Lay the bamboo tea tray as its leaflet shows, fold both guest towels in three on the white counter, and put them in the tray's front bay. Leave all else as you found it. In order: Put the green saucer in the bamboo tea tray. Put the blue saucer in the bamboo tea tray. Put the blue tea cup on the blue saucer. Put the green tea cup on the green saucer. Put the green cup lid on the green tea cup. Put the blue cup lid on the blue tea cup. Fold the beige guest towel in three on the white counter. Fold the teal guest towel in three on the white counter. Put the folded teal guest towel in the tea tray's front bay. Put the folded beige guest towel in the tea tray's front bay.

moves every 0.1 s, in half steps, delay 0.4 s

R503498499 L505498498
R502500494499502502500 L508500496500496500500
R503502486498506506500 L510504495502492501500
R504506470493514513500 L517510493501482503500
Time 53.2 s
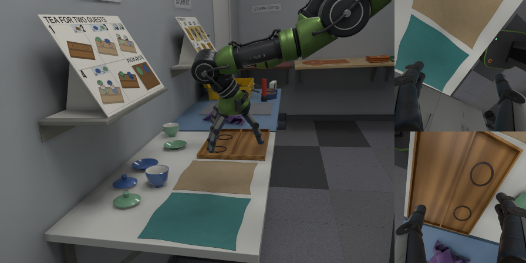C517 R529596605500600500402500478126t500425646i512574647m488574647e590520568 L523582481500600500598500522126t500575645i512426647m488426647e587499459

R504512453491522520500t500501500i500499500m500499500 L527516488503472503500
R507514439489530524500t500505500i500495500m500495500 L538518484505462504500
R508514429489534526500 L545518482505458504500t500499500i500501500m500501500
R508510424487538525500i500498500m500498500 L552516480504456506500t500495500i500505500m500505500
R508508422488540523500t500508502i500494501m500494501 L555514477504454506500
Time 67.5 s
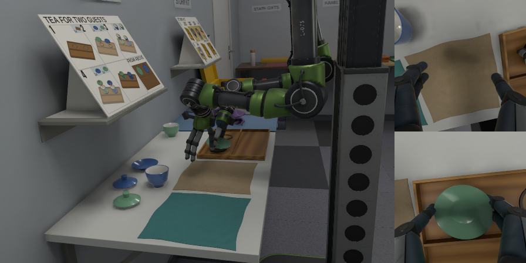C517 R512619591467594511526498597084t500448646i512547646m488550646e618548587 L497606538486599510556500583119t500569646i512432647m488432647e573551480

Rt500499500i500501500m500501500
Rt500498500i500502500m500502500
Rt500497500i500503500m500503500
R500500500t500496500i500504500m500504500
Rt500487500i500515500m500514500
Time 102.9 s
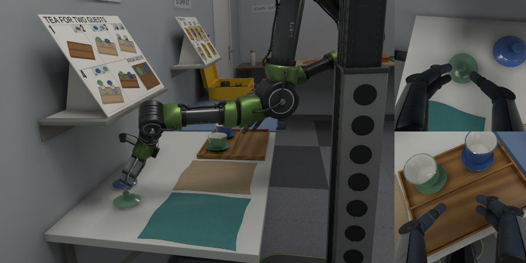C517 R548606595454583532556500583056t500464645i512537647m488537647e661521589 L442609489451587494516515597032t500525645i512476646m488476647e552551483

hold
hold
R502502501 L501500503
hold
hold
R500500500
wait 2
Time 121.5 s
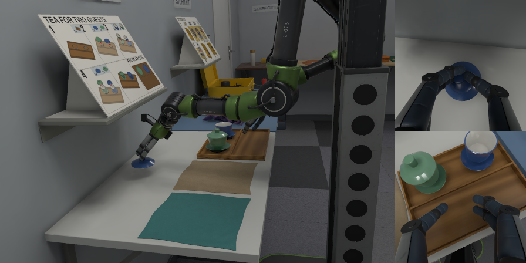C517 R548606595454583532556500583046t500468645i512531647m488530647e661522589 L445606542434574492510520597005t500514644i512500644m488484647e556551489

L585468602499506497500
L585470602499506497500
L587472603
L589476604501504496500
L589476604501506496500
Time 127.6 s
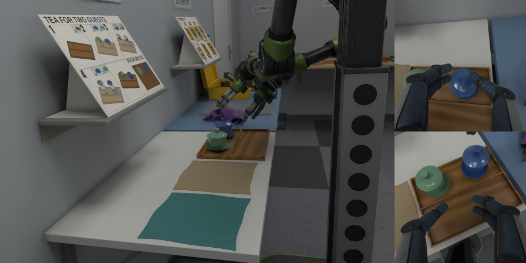C517 R548591595454583531556500583046t500468645i512531647m488530647e661508588 L523585631433574503525519595031t500525645i512477647m488476647e562528527

hold
R499488497
R499496497
hold
hold
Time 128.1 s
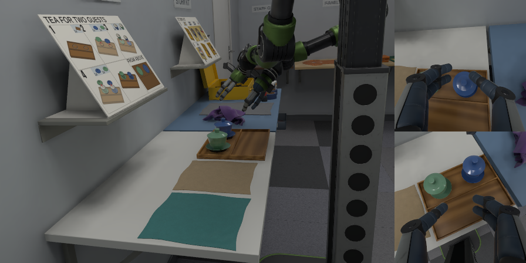C517 R548582595454583531556500583046t500468645i512531647m488530647e661499588 L523576631433574502525519595031t500525645i512477647m488476647e562519527

hold
L493500489498504495500
L484504479495508490500
R496502492498496499500 L469510461490514481500
R491506488499488497500 L457516447486520474500t500505500i500495500m500496500
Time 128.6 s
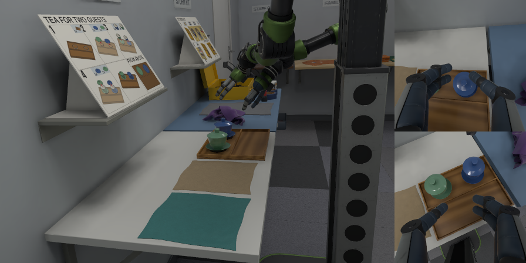C517 R548581595454583532556500583046t500468645i512531647m488530647e661497589 L523576631433574502525519595031t500525645i512477647m488476647e562517528

R480512480498478493500 L448522431484526469500t500507500i500492500m500493500
R472516471498468489500 L447524422484530469500i500493500
R465518466496460486500 L449528412483534471500
R463520466496456486500 L451530406482536472500
R463520466497456484500 L456532397482538474500
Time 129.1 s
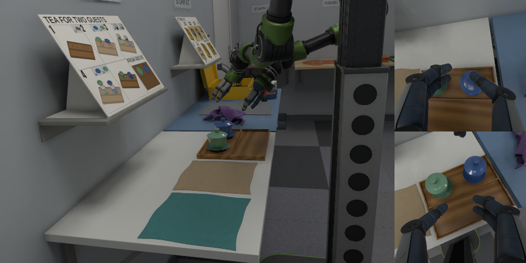C517 R547582594454584529553500585046t500468645i512531647m488531647e660497586 L518578624442581503535522591035t500527645i512475647m488475647e559519523

R464522464499456485500 L459534388481538476500
R464520464502456484500 L464538379481540481500
R464522464502456484500 L468540374484542484500
R464520464503454484500 L473542367485544488500
R465522462503454484500 L476542364486544491500
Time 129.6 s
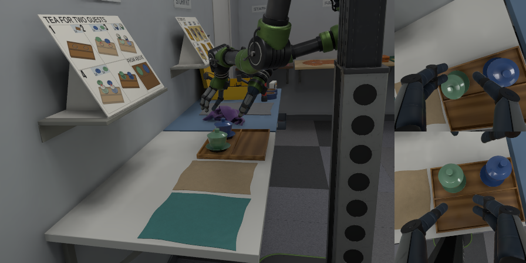C517 R540586587456588515527497596046t500468645i512531647m488531647e650506579 L507585605460592504561523576046t500532645i512469647m488469647e554522512

R465520462505454485500 L480542364488542492500
R465522462505456485500 L482542364489542494500
R464522464507456487500 L484544365489542494500
R466522465507456487500 L486542366489542494500
R466522465508456488500 L487542364489542496500
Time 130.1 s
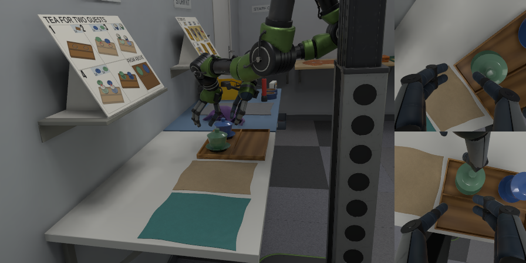C517 R532591580463593503493494600046t500468645i512531647m488531647e637515586 L501594578471596504583523551046t500532645i512469647m488469647e554525500

R465524466508456488500 L485540363491542497500
R463526466510454489500 L485540363491542497500
R465526466510454489500 L485540363489542496500
R465528466510454489500 L485540363487542495500
R466528469512456491500 L484538367487542495500
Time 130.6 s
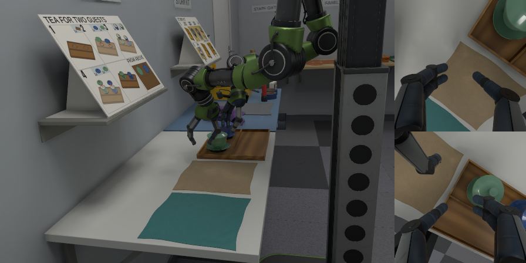C517 R524597572472596498459490590046t500468645i512531647m488531647e617524593 L497604547477597506596521518046t500532645i512469647m488469647e560527488

R466530471512456491500 L487532376489538496500
R468532472512456491500 L489526394489534496500
R468532472513456494500 L493520419491526497500
R467534473513456494500 L494512445492518499500
R467534473512456496500 L496506469
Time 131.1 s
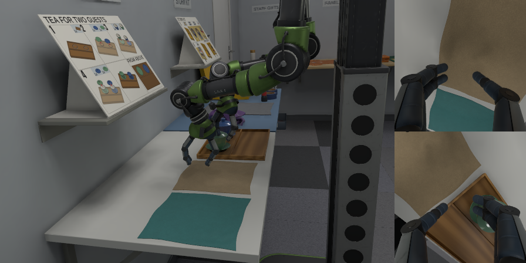C517 R517602566479598498433488573046t500468645i512531647m488531647e602527593 L494611522482598506598518490046t500532645i512469647m488469647e562527486

R466534475512456496500
R472530477511460498500
R475526481511466498500
R484518486509474499500
R489512490504482499500 L502498501500500500500
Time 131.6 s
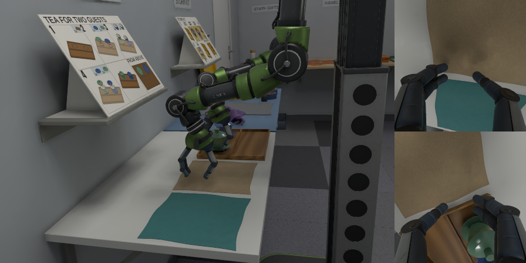C517 R510610560484599501413486547046t500468645i512531647m488531647e585527590 L493615508485599505595516475046t500532645i512469647m488469647e562527485

hold
hold
hold
hold
hold
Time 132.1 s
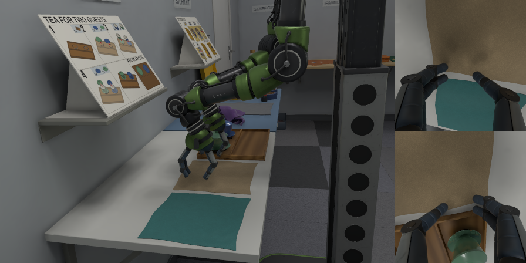C517 R506615557485599504405484527046t500468645i512531647m488531647e574525585 L493615508485599504595516474046t500532645i512469647m488469647e562527485

hold
L502500501
hold
L503500503
hold
hold
L502498501
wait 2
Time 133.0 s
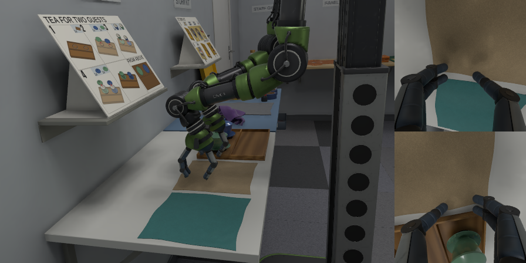C517 R505615556485599503405485526046t500468645i512531647m488531647e573525585 L493615508485599504595516474046t500532645i512469647m488469647e562527485

R502508501501500496500 L503506499499500497500
R501518503499500491500 L501516498498500493500
R499528502498500487500 L500528500496500486500
R499534504497498484500 L498534499495500483500
R499534502497498484500 L497534501495500483500
R501528503496500486500 L500530500496500486500
R502520501497500490500 L502520501497500490500
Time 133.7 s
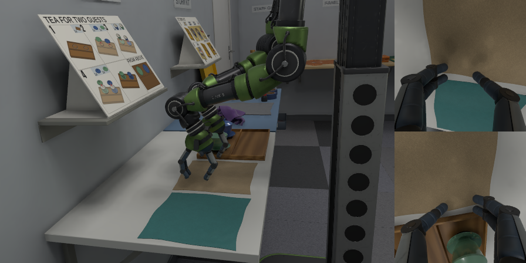C517 R506617557488599503404487526046t500468645i512531647m488531647e571525585 L493616508487599503596513474046t500532645i512469647m488469647e560527486

R504512501498500493500 L504512501498500493500
L502504501
hold
hold
hold
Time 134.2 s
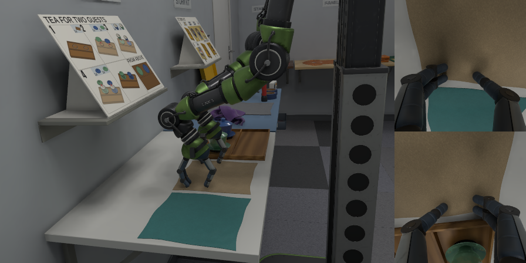C517 R505623557498600501403497526046t500468645i512531647m488531647e561522582 L493623508497600501597503474046t500532645i512469647m488469647e550526489

hold
R502502501 L502502501
R502504501 L502504501
L502506501
hold
Lt500500501
R502502501m500501500 L502504501
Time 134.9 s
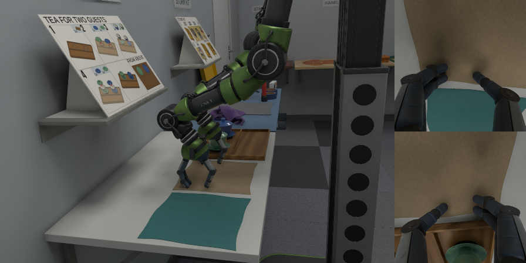C517 R505623557499600501403499526046t500468645i512531646m488531647e559521582 L493623508499600500597501474046t500532645i512469647m488469647e549526489

hold
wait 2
R502502501498500499500 L502504501500500500500
R502502501499500497500 L502502501501500498500
R502504501499500496500 L502502501499500497500
hold
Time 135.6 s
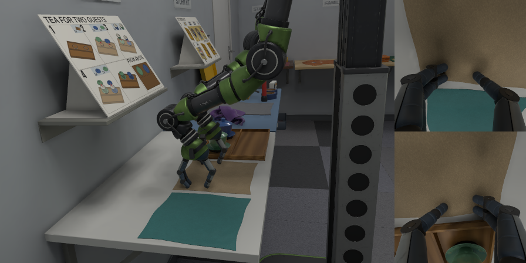C517 R505623557499600501403499526046t500468645i512531646m488531646e559521582 L493623508499600500597501474046t500532645i512469647m488469646e548525490

R504502501499500497500i500501501 Lm500499501
L504504499
Rm500502501
Lm500498501
hold
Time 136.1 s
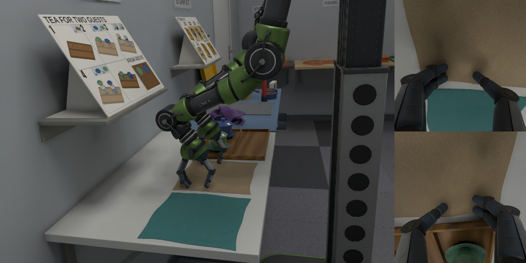C517 R505623557500600501403500526045t500468645i512530646m488530646e557520581 L492623508501600500597499474046t500532646i512469646m488470646e547525490

hold
Ri500501501
R502504501500500500500m500502501
Rt500505500i500495500m500496500 L503502499t500494499i500505500m500505500
Ri500495500m500495500
R504504499t500505500i500495500m500495500 Lt500494500
Rt500505500i500495500m500495500 L504504499t500495500i500505500m500505500
Rt500505500i500495500m500496500 Lt500496500i500505500m500505500
R506502500t500505500i500495500m500496500 Lt500495500
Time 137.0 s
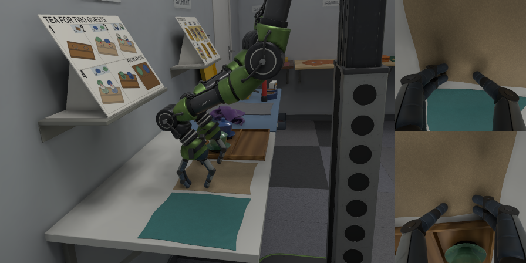C517 R505623557500600500403500526044t500468645i512530647m488530646e558520582 L492623508500600500597500474045t500531646i512470646m488470647e547525490

Rt500505500i500495500m500496500 Lt500495500i500505500m500504500
Rt500505500i500496500m500496500 Li500504500m500504500
R504504501t500505500i500496500m500496500 Lt500495500i500504500m500504500
Rt500505500i500496500m500496500 Lt500495500i500504500m500504500
Rt500505500i500496500 Li500504500m500504500
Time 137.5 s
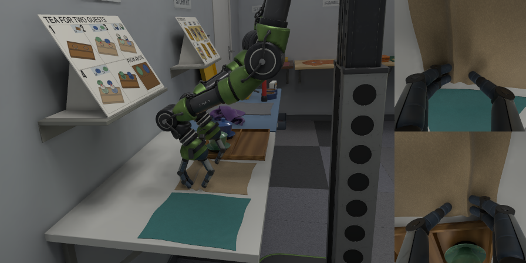C517 R505623557500600500403500526030t500476645i512523646m488524646e558520582 L492623508500600500597500474030t500524645i512477646m488477646e547525490

Rt500505500i500496500m500497500 Lt500496500i500504500
Rt500505500i500496501m500497501 Lt500496501i500504501m500503501
Rt500505500i500496501m500497501 L502504501t500496501i500504501m500503501
Ri500496501m500497501 Lt500496500i500504500m500504500
Rt500505500i500495500m500496500 Lt500495500i500505500m500505500
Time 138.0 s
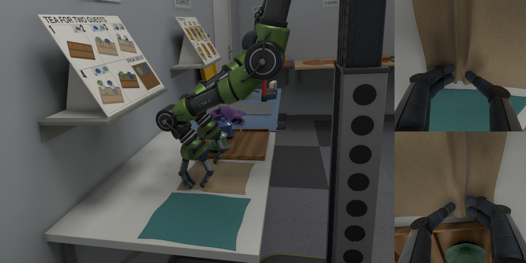C517 R505623557500600500403500526018t500483645i512518646m488518646e557520581 L493623508501600500597499474018t500517645i512483646m488482646e547525490

Rt500505500i500495500m500496500 Lt500495500i500506500m500505500
Ri500495500m500496500 Lt500495500
Rt500505500i500496500m500496500 Lt500495500i500505500m500504500
Rt500505500i500496500 L504504499t500495500i500505500m500505500
Rt500505500i500495500m500496500 Lt500499500i500506500
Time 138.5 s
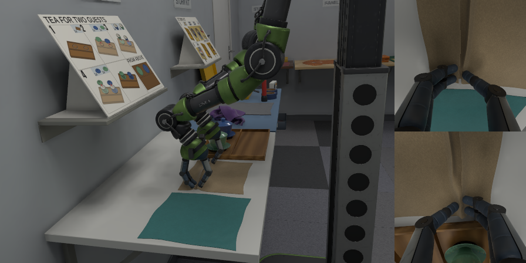C517 R505623557500600500403500526006t500489645i512512646m488514646e557520581 L492623508501600500597499474007t500511645i512488647m488487646e547525490

R504504501t500501500m500496501 L503504499i500502500m500505500
Ri500499499m500495500 Lt500500499i500501499m500506499
R504504501m500494500 L505504498500500500500m500506499
Rt500501499i500500499m500494499 Lm500507499
Rt500503499m500499500 Lt500493497i500506498m500505498
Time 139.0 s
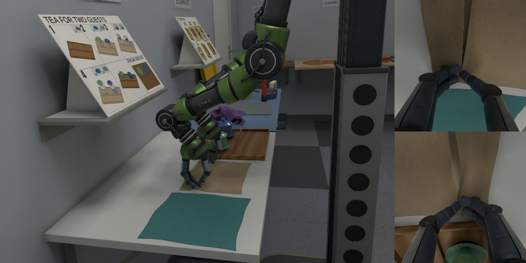C517 R505623557500600500403500526000t500494647i512508647m488509647e557520582 L492623508500600500597500474000t500508646i512492648m488492647e547525490

Rt500513494i500491497m500491496 Lt500482491i500514494m500512493
R506502500t500523487i500483492m500484491 Lt500473484i500522489m500520488
Rt500530480i500477488m500477487 L504504499t500472482i500523488m500522487
R504504501 Li500521488
Lm500521488
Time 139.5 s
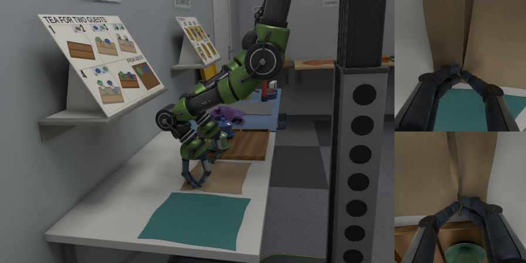C517 R505623557500600500403500526000t500492646i512508647m488506647e558520582 L492623508500600500597500474000t500509646i512492647m488495647e547525490

hold
hold
R504504501
hold
hold
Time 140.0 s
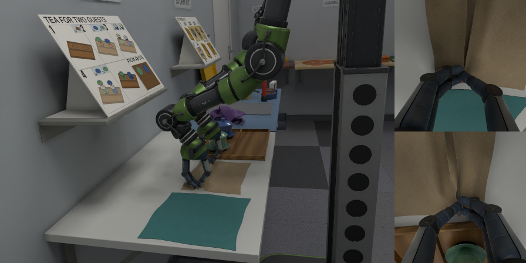C517 R505623557500600500403500526000t500494645i512507646m488506646e557520581 L492623508500600500597500474000t500506644i512495646m488496646e547525490

L503504497
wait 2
R504500501501500503500 L504502499501500503500
R506496502502500505500 L505498498501500504500
R508488501503500510500 L508490496503500510500
R513480500504500514500 L512480496504500514500
R520472498505500517500 L519470494505500517500
R527468497504500518500 L526468492504500518500
R527472495504500514500t500528482 L526472492504500514500
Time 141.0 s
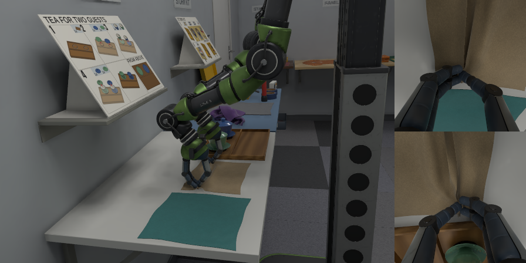C517 R505623557498600501403498526000t500495645i512507646m488506646e560521582 L493623508498600501597502474000t500505644i512495646m488496646e549526489

R522480497503500510500 L522480493501500509500
R515490499 L512490496501500504500
hold
hold
L503498499
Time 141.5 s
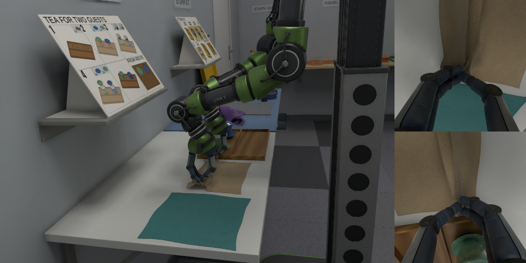C517 R509618556488599503404487525000t500495645i512507646m488506646e572525585 L496618507488599504596512474000t500504643i512497645m488496646e561527486

hold
hold
hold
hold
hold
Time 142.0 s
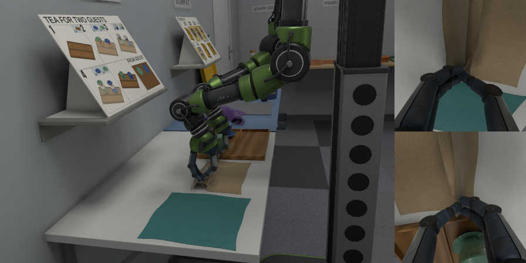C517 R510617556487599504404486525000t500495645i512507646m488506646e575526585 L497617507487599504596513474000t500504643i512497645m488496646e564527485

R506496500501500503500 L506498496501500504500
R513494498501500504500 L513494494500500506500
R525488494503502510500 L526488492502500511500
R539486491504502514500 L538484488503500516500
R552484485505502521500 L550484484505500521500
R564486482507500528500 L560486481507500528500
